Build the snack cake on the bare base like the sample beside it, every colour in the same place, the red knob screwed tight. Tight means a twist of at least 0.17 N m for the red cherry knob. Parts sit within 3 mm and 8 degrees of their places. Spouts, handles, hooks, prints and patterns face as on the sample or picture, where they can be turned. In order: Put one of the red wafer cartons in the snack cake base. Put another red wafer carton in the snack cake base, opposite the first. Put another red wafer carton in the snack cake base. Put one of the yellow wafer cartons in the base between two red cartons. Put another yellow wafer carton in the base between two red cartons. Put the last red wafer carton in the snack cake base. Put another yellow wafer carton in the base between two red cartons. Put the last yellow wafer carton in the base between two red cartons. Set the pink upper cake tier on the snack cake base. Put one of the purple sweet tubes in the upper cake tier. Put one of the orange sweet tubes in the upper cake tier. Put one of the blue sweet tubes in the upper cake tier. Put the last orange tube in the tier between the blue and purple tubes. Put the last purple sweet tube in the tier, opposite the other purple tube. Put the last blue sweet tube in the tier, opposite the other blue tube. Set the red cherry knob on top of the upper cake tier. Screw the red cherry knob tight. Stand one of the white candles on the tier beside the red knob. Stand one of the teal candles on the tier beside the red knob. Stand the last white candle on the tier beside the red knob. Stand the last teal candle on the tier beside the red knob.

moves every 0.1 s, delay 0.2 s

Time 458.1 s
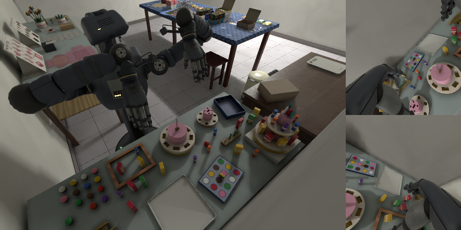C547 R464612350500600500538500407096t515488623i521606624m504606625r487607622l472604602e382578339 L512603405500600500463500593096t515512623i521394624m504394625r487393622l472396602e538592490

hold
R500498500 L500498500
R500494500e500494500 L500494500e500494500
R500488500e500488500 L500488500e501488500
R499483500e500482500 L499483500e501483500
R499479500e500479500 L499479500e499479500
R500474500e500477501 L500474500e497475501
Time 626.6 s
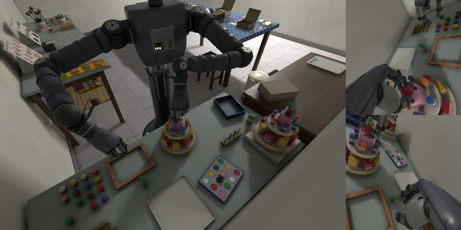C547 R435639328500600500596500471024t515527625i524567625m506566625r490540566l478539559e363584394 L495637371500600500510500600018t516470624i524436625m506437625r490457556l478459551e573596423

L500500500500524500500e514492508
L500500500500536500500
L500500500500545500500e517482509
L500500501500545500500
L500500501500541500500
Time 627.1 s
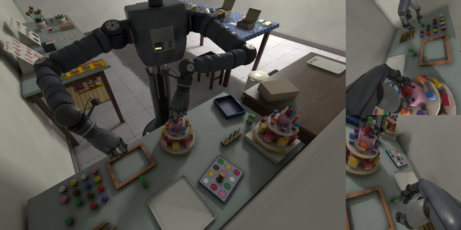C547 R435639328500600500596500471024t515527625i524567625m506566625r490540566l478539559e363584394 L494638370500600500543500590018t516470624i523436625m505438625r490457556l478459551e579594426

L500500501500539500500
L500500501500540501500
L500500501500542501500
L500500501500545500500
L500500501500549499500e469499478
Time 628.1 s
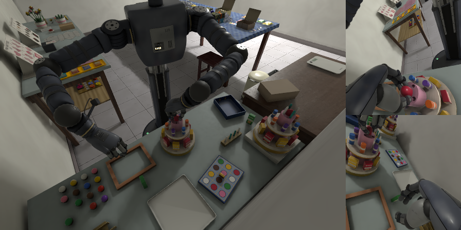C547 R435639328500600500596500471024t515527625i524567625m506566625r490540566l478539559e363584394 L494638370499600500582500443018t515470624i523436625m505438625r490457556l478459551e561590414

L501499501499533499500t502474490i499513496m500512494e471488491
L501499501499518500500t500489497i500506499m500505498
Lt500501500i500499500m500499500
L502500501500498499500t500502500i499498500m500498500
L501500501500495499500t500502500i499497500m500497500
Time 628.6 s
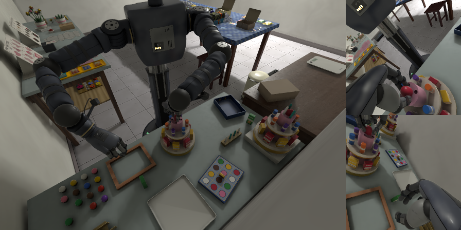C547 R435639328500600500596500471024t515527625i524567625m506566625r490540566l478539559e363584394 L494638370499600500526500404019t515471625i523436625m505438625r490457556l478459551e542583408

L501500500500488500500t501503500i500496500m500497500
L500500500500478500500t501506500i501495500m500493500r500500503l500500502
L501500501500466500500i501497500m501495500r500501504l500501503e533505510
L501500501500457501500t500502500r500502507l501502506
L501500500500452501500e547504520
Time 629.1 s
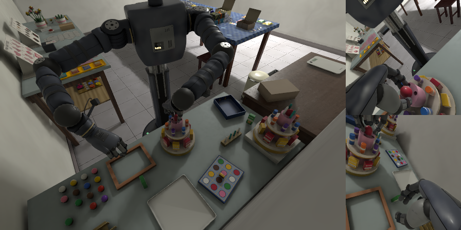C547 R435639328500600500596500471024t515527625i524567625m506566625r490540566l478539559e363584394 L494638370501600500551500414031t515477625i523430625m505431626r490458557l478459552e551585410

L500500500500451500500r500500504l500500503
L500499501500451500500r500500502l500500502
L500499501499451501500r500500502l500500502e539493524
L500499500499455501500
L500499500499460501500r500500501e521476513
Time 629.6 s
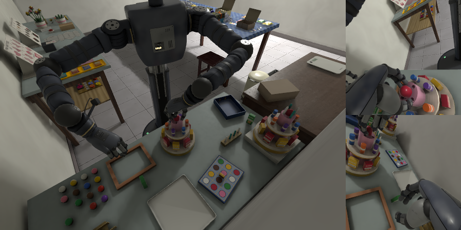C547 R435639328500600500596500471024t515527625i524567625m506566625r490540566l478539559e363584394 L494638370501600501599499488033t515477625i523430625m506430626r490459564l478460558e575585421

L499500500500463501500r500501501
L499500501500465501500
Re500499500 L499500501500466500500e504496503
L500500501501465500500
L501500500500463500500
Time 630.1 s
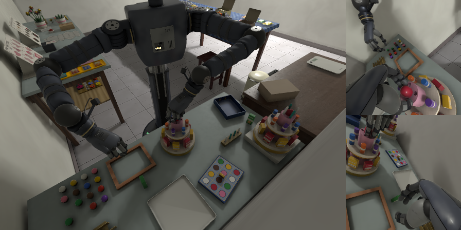C547 R435639328500600500596500471024t515527625i524567625m506566625r490540566l478539559e363584394 L494638371500600500582500557033t515477625i523430625m506430626r490460566l478461559e581576425

L500499499500461500500
L499499499500457500500
L499500499500453500500
L499500499500451499500
L500500500500451499500t500497500m500502500e461508477
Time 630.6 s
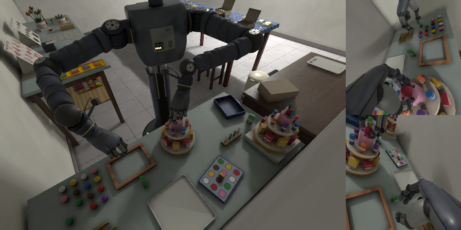C547 R435639328500600500596500471024t515527625i524567625m506566625r490540566l478539559e363584394 L494638371499600500520500598033t515477625i523430625m506430626r490460566l478461559e575581420

L500500500500457499500t500494500i500504501m500506500
L500500500500466499500t500494500
L500500501501479499500t500494500i500505500m500506500
Lt500499500i500507500m500506500
Li500507499m500501499
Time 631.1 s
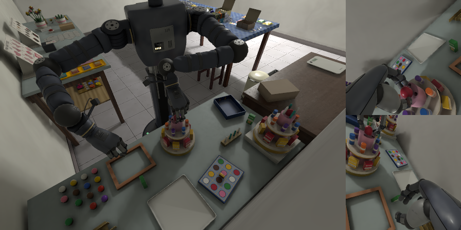C547 R435639328500600500596500471024t515527625i524567625m506566625r490540566l478539559e363584394 L494638370499600499449500586025t515473625i523432626m506434626r490460566l478461559e560585413

L501501500500500500500i500504499m500500499
Lt501487497i499504498m500505498r500500499
L500500501t502476492i499508497m499510496r500500497l501500498
Lt502478494
L500500500500504500500t502476492i498511497m499511496r500500497l501500497
